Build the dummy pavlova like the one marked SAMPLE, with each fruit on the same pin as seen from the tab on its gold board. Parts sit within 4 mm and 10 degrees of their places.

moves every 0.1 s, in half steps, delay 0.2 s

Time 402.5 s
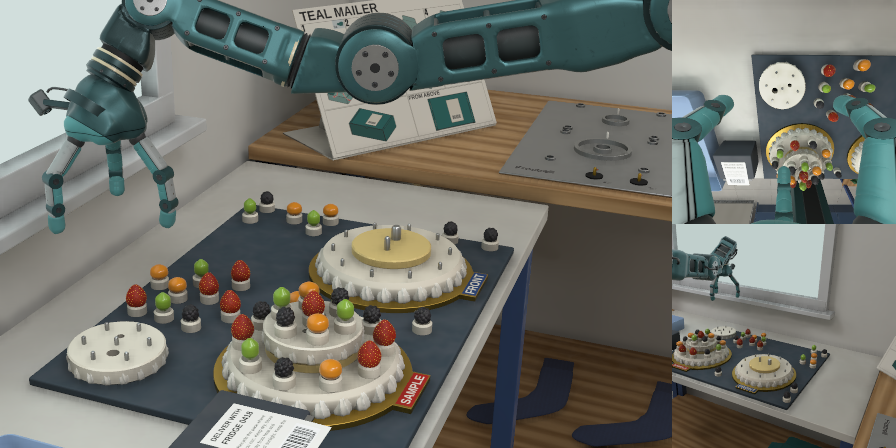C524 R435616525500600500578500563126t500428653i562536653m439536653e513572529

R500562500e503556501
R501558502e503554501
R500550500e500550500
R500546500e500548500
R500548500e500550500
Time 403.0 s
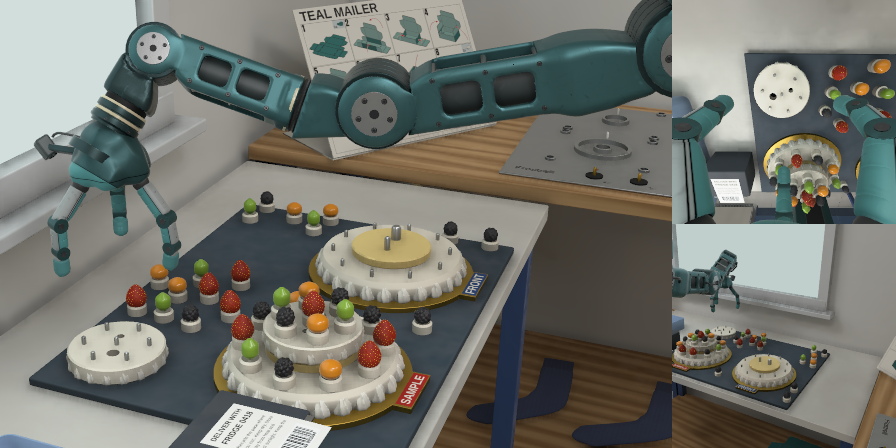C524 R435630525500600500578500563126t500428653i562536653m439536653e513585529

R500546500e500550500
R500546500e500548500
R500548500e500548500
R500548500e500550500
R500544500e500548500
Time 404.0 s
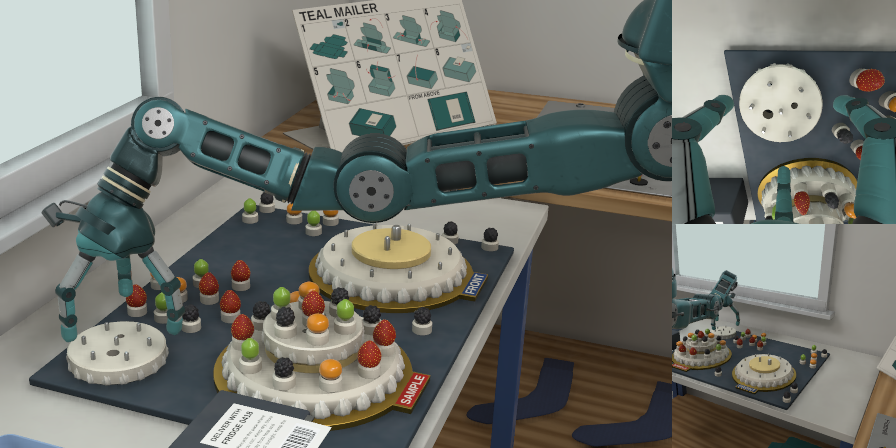C524 R435650525500600500578500563126t500428653i562536653m439536653e513606529

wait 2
Rt500498500i502501500m497501500
Rt500493500i507504500m493504500
Rt500490500i511506500m489506500
Rt500492500
Rt500495500
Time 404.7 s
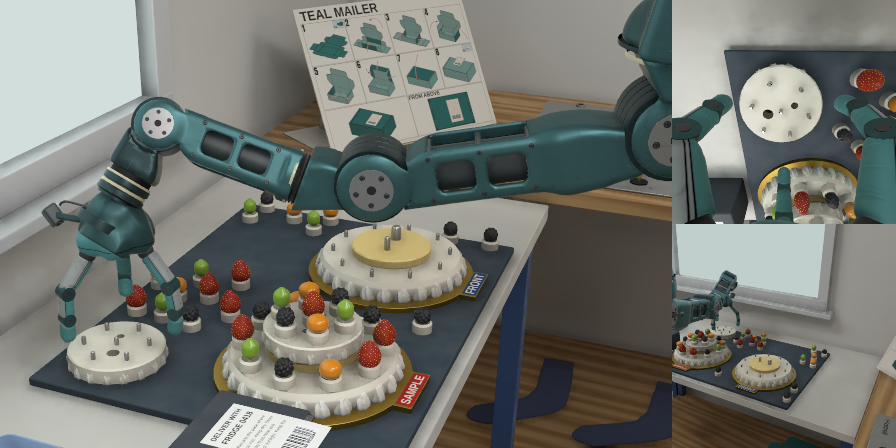C524 R435650525500600500578500563132t500425653i564537653m436537653e513605529

hold
Rt500499500
hold
R500504500
R500512500
R500526500
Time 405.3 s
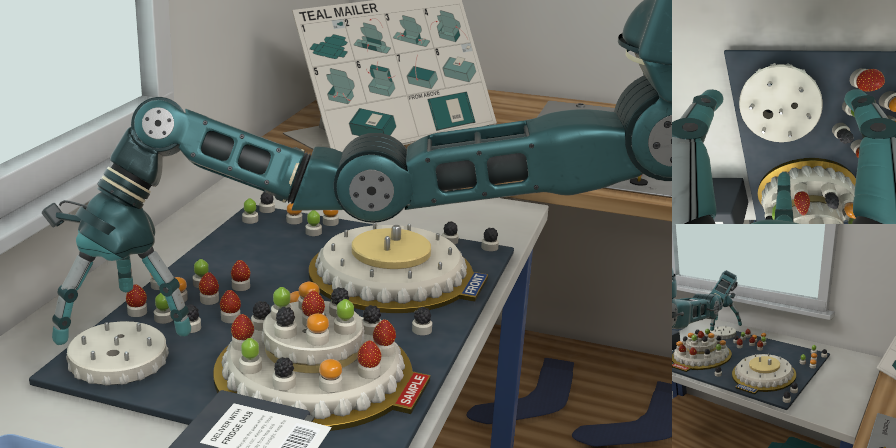C524 R435650525500600500578500563148t500416653i573542652m427542653e513605529

R500544500
R502556499
R500550500
R499532498
R500516500
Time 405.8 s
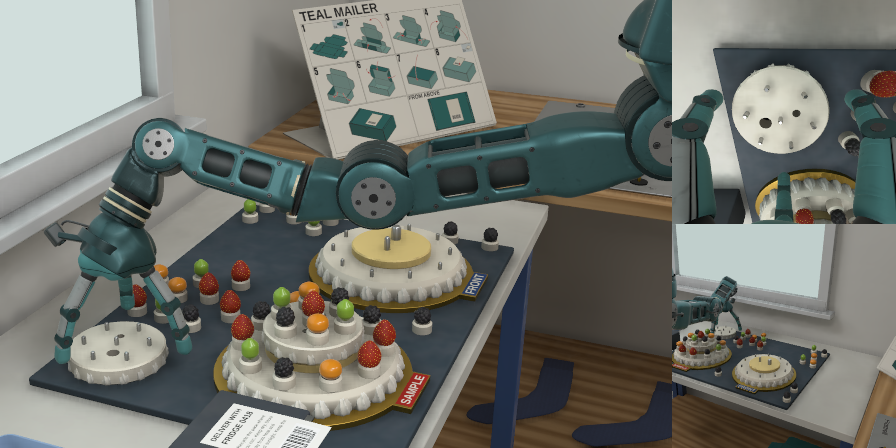C524 R435658525501600500578499563148t500416653i573542652m427542653e514608529

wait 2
Rt500501500
Rt500505500i496497500m504498500
Rt500505500
Rt500504500i496498500m504498500
Rt500503500i496498500m504498500
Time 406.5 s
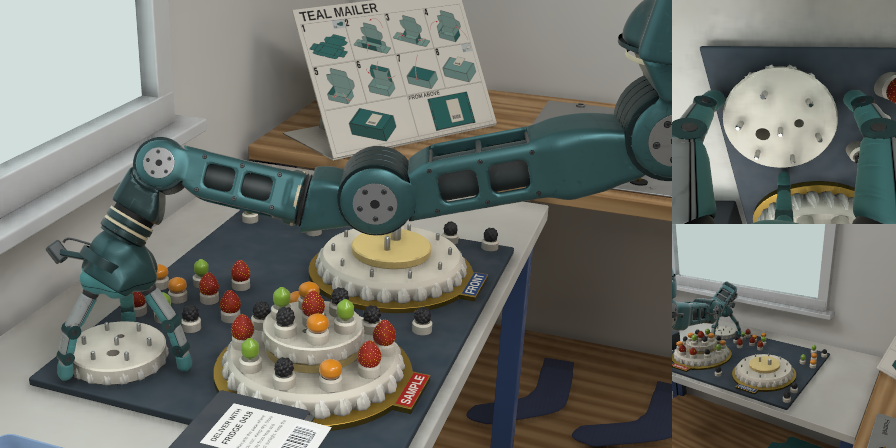C524 R435663525500600500578500563142t500421653i568540653m431540653e514610529

Rt500503500i496498500m504498500
Rt500503500i496498500m503498500
Rt500498500i497498500m503498500
Ri496498500m503498500
Rm503498500
Ri497498500m503498500
Ri501500500m503498500
Rm503498500
Rm503498500
Rm503498500
Rm503498500
Rm503498500
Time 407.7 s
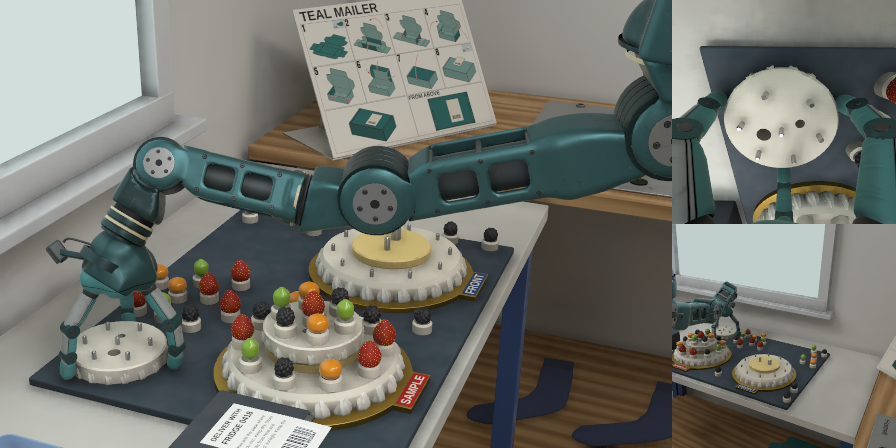C524 R435663525500600500578500563129t500421653i563536653m442534653e514610529

Rm503498500
Rm504498500
hold
Rm504498500
Rm504498500
Rm504498500
Rm504498500
Rt500506500i499499500m501499500
Rt500511501i493496501m507496500
Rt500516501i485492502m514492499
Rt500518502i478488502m521488498
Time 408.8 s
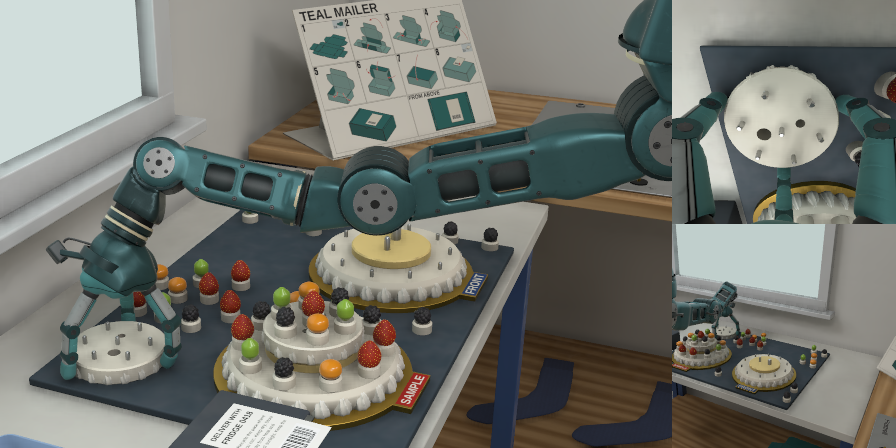C524 R435663525500600500578500563122t500422653i563536653m450529653e514610529

hold
R500496500
R500492500t500517502
R500492500498504501500
R500494500498512501500
R500498500500524500500
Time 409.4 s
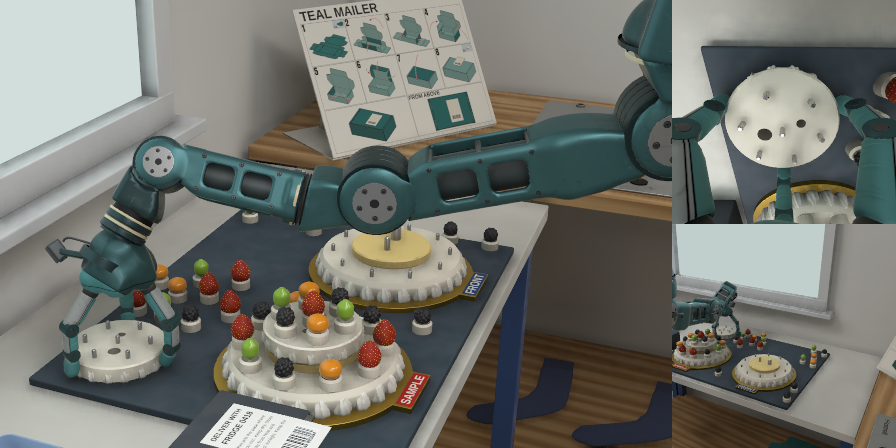C524 R435662525500600500578499563117t500426653i561535653m451528653e514609529

R499498498501536502500
R500498500500544500500
R500498500500546500500i479489502m520490498
R500498500500538500500i478489502m520490498
R502500499501528502500i478489501m520490498
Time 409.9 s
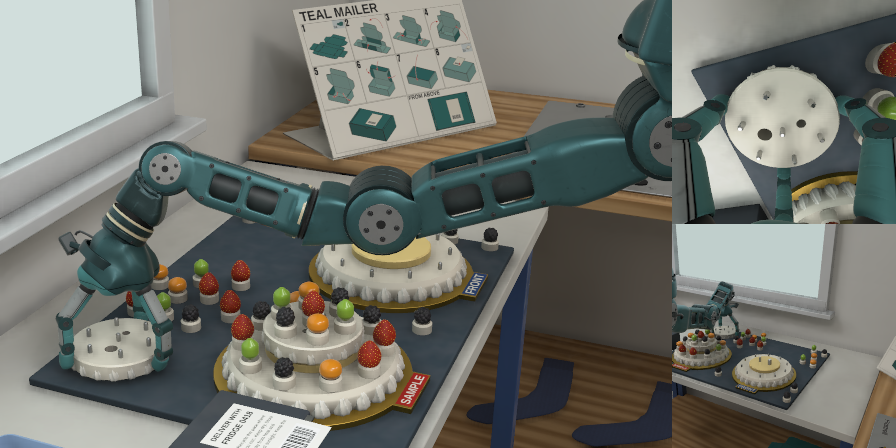C524 R435662525500600500592500538117t500426653i561535653m451528653e516615527

R500500500500518500500i478489501m520490498
R500504500i478490501m520490498
R500504500i478490501m520490498
Ri478490501m520490498
Ri478490501m521490498
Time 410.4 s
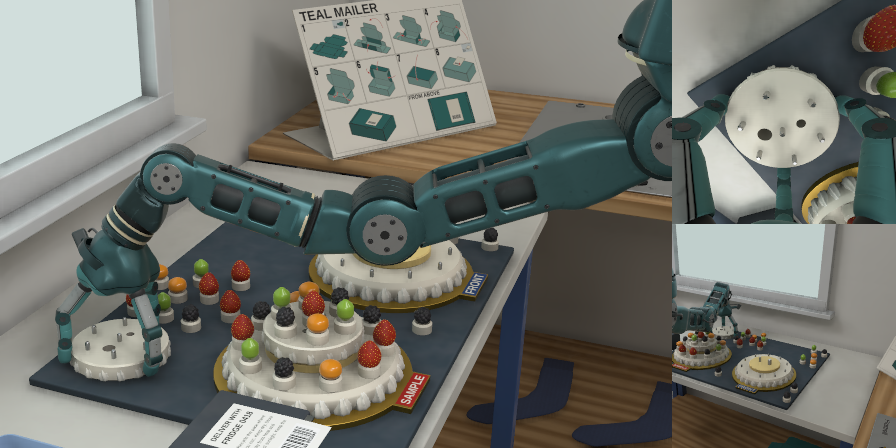C524 R435663524500600499598500521117t500426653i561535653m451528653e517618525

Ri478490501m521490498
Rt500515502i479491501m520491498
Rt500508501i490496501m509496499
Rt500499500i500500501m500500501
Ri501500500m499501500
Rt500499500i501501500m499501500
Rt500498500i501501500m499501500
Rt500497500i502501500m497501500
Rt500494500i508505500m488507500
Rt500495501i509505500m480512500
Rt500495500m481511499
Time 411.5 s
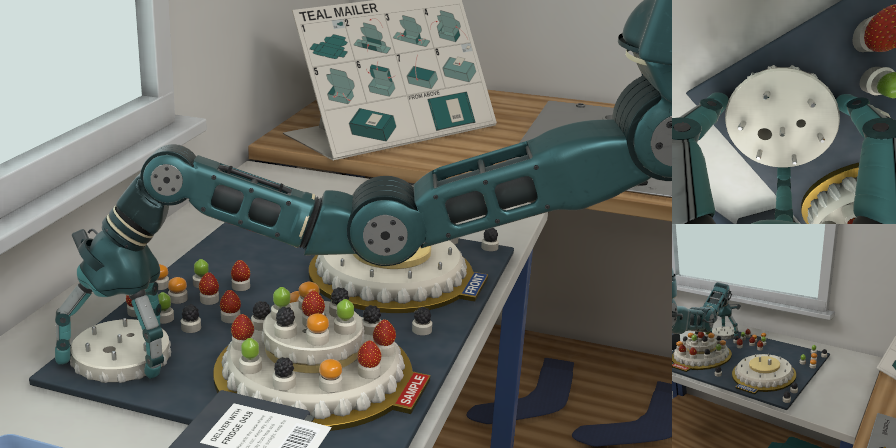C524 R435663524500600500598500521126t500422652i565537653m448530653e517618525

hold
hold
hold
hold
hold
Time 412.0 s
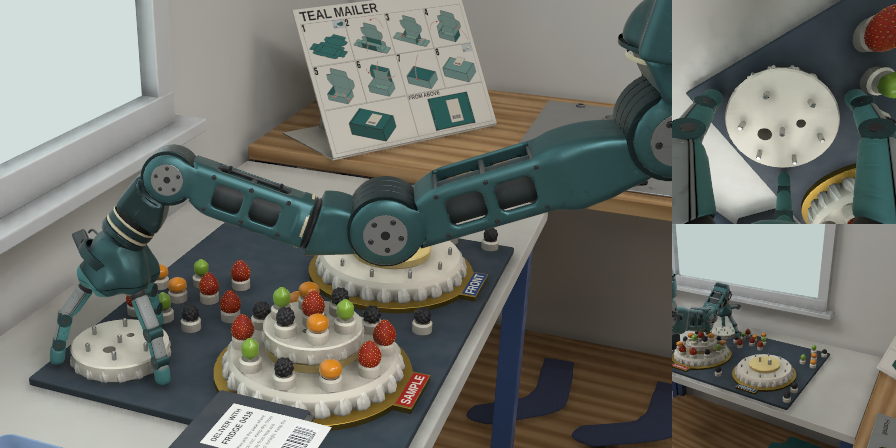C524 R435663524500600500598500521148t500415652i573542653m427542652e517618525

R501500502500496500500
R501500502501490502500
R502498503501478502500
R502498503500464500500
R503498505500454500500
R503498505500452500500
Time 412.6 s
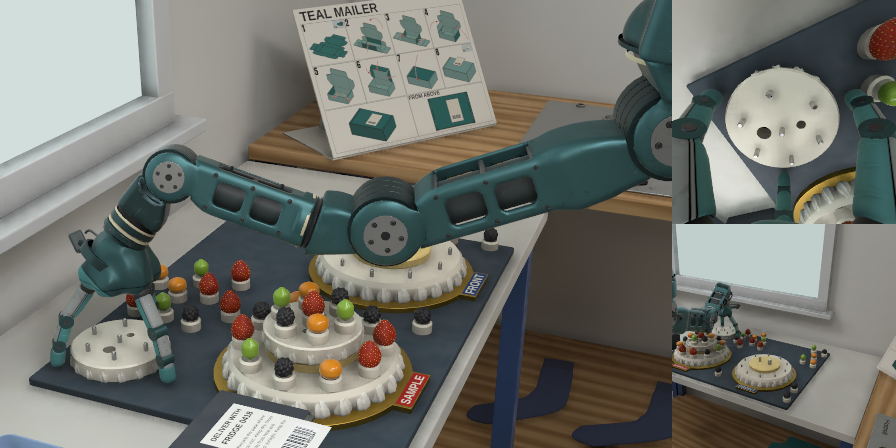C524 R435663525499600500595501532148t500415652i573542653m427542652e517618526

R503500505500460500500
R502498503500472500500
R500500500500484500500
hold
R500500500
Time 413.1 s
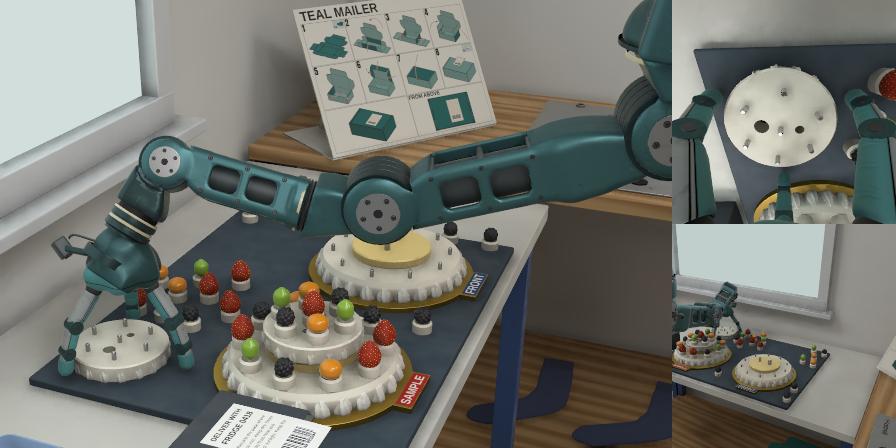C524 R436662526499600500579500561148t500415652i573542653m427542652e515613529

hold
Rt500501500m501499500
Rt500506500i496498499m505497500
hold
Rt500505500m504498500
Rt500503500i496498500m504498500
Rt500503500i495497500m504498500
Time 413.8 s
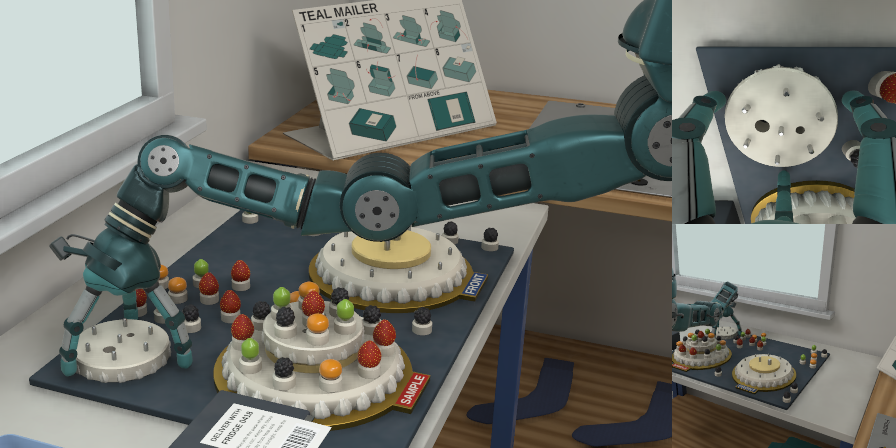C524 R435662526499600500578500562143t500420652i569540653m431540653e515612530

Rm504498500
Rt500503500i496497500m504498500
Rt500498500i496497500m504498500
Ri496497500m504498500
Ri499500500m504498500
Rm504498500
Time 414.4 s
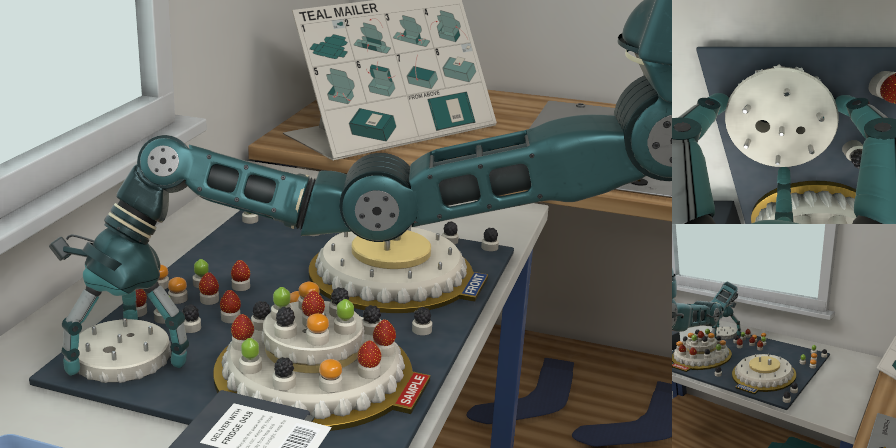C524 R435662526499600500578500562130t500423652i562536652m439535653e515612529

Rm504498500
Rm504498500
Rm504498500
Rm504498500
Rm504497500
Rm504497500
Rm504497500
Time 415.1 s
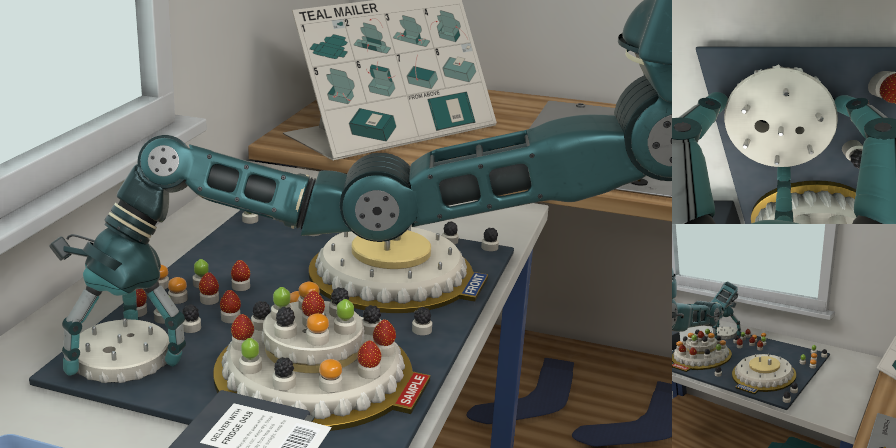C524 R435662526500600500578500562125t500422652i562536652m446531652e515612530

Rm504497500
Rm504497500
Rt500510501i494496501m506497500
Rt500516502i486492502m513493500
Rt500521502i478487502m520488498
Ri478487501m521488497
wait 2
Ri478488501
R500498500
R500490500e498488501
R500480500e498478501
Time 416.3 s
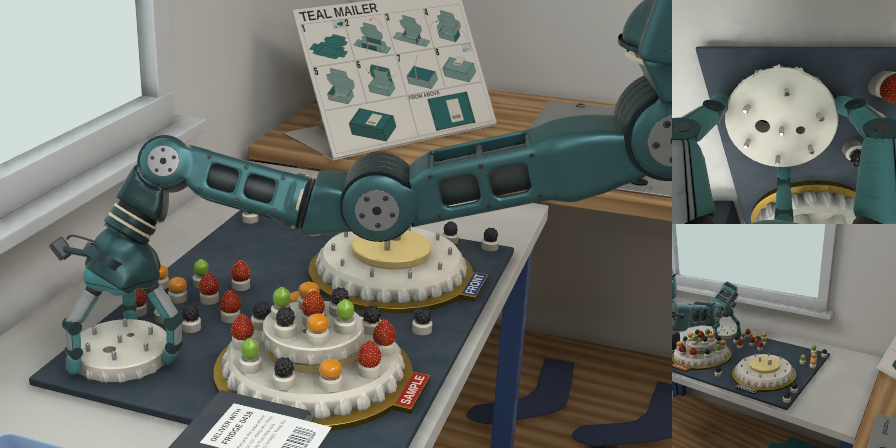C524 R435662526500600500578500562117t500425652i560535653m451528652e515612529

R500468500e498468501
R503464501e500464500
R500454500i478489501m521489498e498456501
R500446500i478489501m521489498e498452501
R500438500i478489501m521489498e498450501
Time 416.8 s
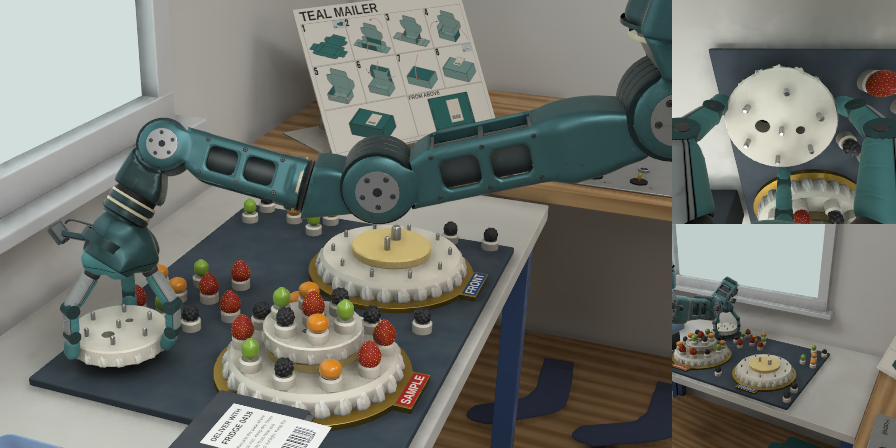C524 R436656526500600500578500562117t500425652i560535653m451528652e515606530

R502442499t500519502i478489501m521489498e498450501
R500446500i478489501m521490497e498450501
R500454500i477489501m521490497e500454500
R500452500i477489501m521490497e498454501
R503456501i477490501m521490497e500454500
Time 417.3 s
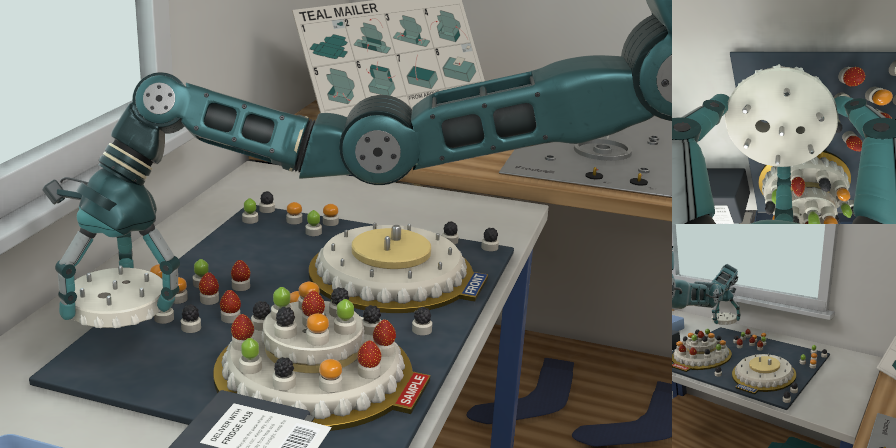C524 R435642526500600500578500562117t500425652i560535653m451528653e515594530

R501454502i477490501m521490497e500452500
R501454502i477490501m521490497e500452500
R500450500i477490501m521490497e500450500
R502450499i477490501m521490497e500452500
R502446499i477490501m521490497e498450501
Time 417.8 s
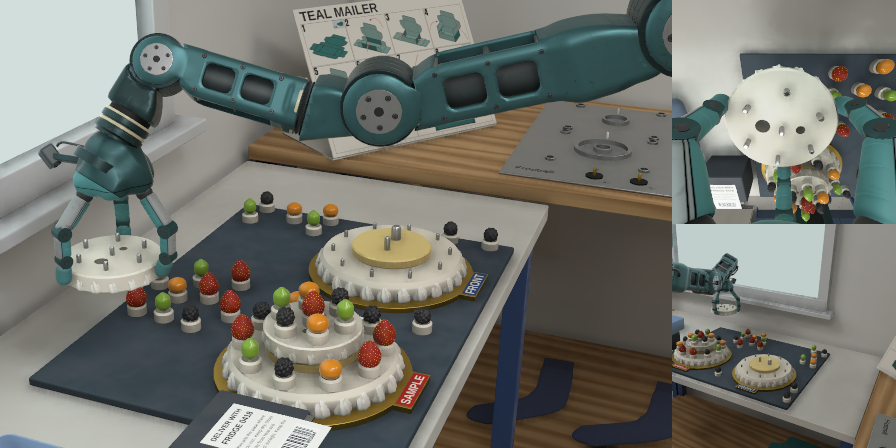C524 R435630526500600500578500562117t500425652i560535653m451528653e515582530

R502448499i477490501m521490497e498450501
R500450500i477490501m521490497e498450501
R500454500i477491501m521490497e500450500
R500450500i477491501m521491497e498450501
R500448500i477491501m521491497e498450501
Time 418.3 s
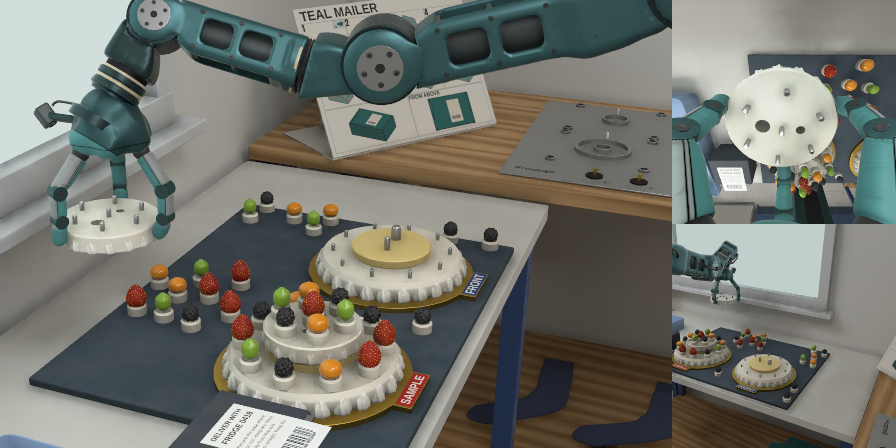C524 R435616526500600500578500562117t500425652i560535653m451528653e515567530

R500448500i477491501m521491497e500452500
R503452501i477491501m522491497e500454500
R503454501i477491501m522491497e500454500
R500454500i476491501m522491497e500452500
R500454500i476491501m522491497e498450501
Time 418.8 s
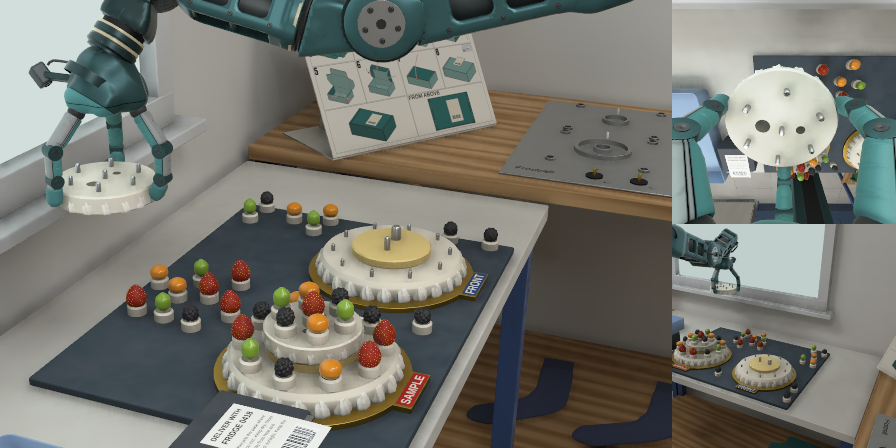C524 R436604526500600500578500562117t500425652i560535653m451528653e515554530

R500456500i476492501m522491497e500452500
R502464499i476492501m522491497e500458500
R502474499i476492501m522491497e499472498
R502484499i476492501m522491497e498486501
Ri476492501m522491497
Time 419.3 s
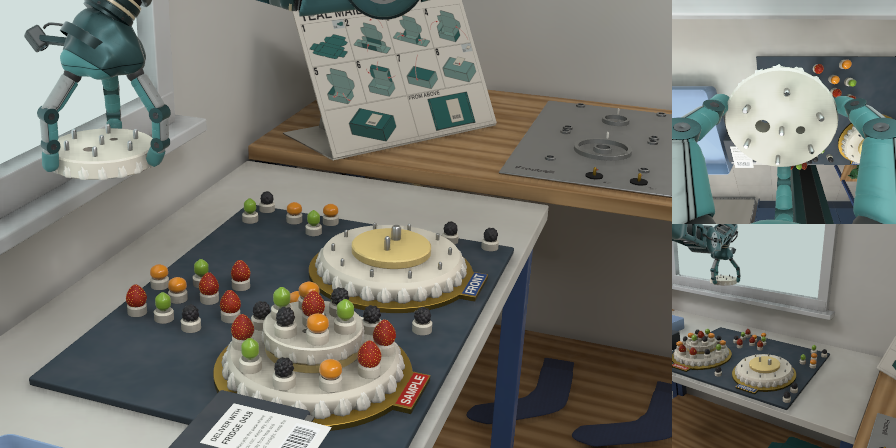C524 R435595526500600500578500562117t500425652i560535653m451528653e515545530

Ri476492501m522491497
Ri476492501m522491497
Ri476492501m522491497
Ri476492501m522491497
R502500503500496500500i476492501m522492497
R509508511500484504500i476492501m522492497
R516518523500468509500i476492501m522492497
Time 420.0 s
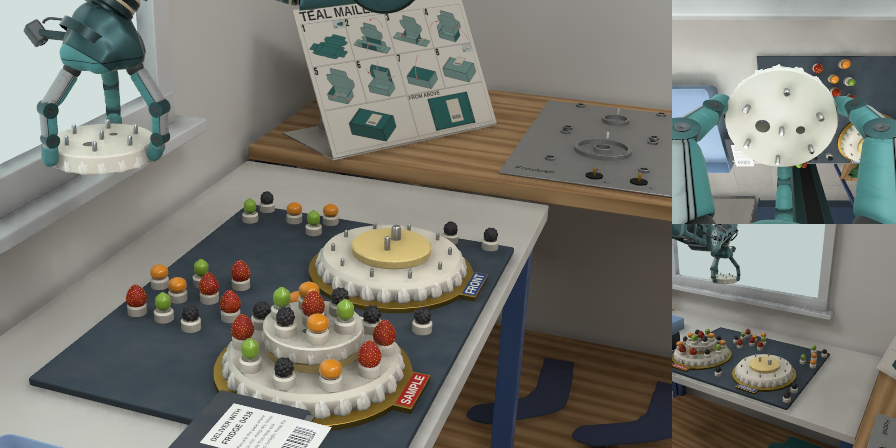C524 R435594526500600500578500562117t500425652i560535653m451528653e515543530

R524532535501452511500i476492501m523492497
R528538542504442511500i476492501m523492497
R534546547508432514500i476493501m523492497
R538548550511424515500i476493501m522492497
R543554556514418513500i476493501m523492497
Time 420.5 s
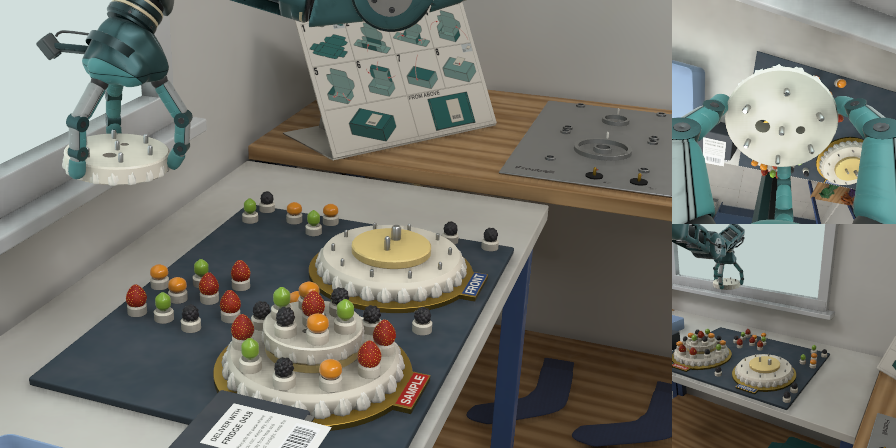C524 R439600532493600501555503584117t500425652i560535653m451528653e518550535

R545556559519414512500t500518502i475493501m523492497
R547558563522408510500i475493501m523492497
R547560563526406508500i475493501m523492497
R551558565528404505500i475493501m523492497
R554558563530404499500i475493501m523492497
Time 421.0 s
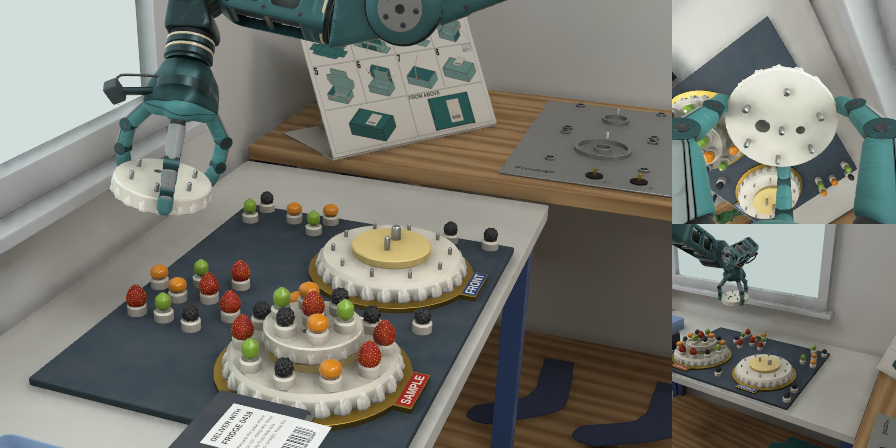C524 R450614547479598504484493598117t500425652i560535653m451528653e522555543

R557556564529404495500i475493501m523492497
R559552563529404490500i475493501m523492497
R562548564526404485500i475493501m523492497
R565544562521408481500i475493501m523492497
R568536558517412477500i475493501m523492497
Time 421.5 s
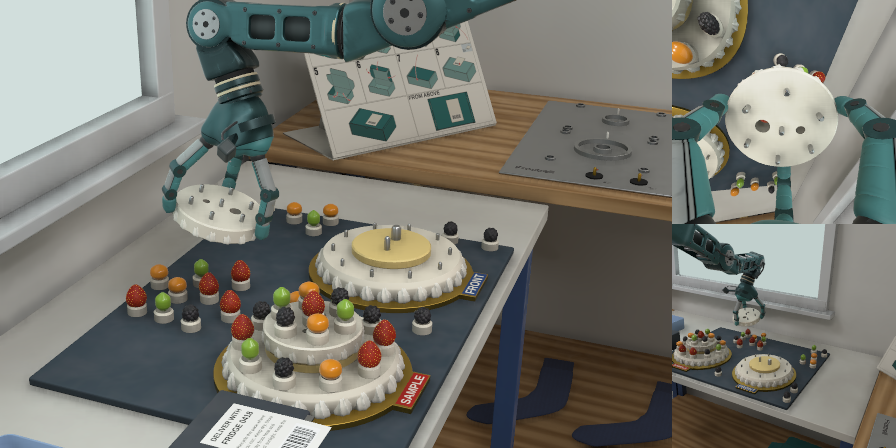C524 R466631565476597507412475541117t500425652i560535653m451528653e526559546

R568530555512416477500i475493501m523492497
R575524552508422477500i475493501m523492497
R582520548504430479500i475493501m523492497
R589512539499438482500i475493501m523492497
R591504531497448486500i475493501m523492497
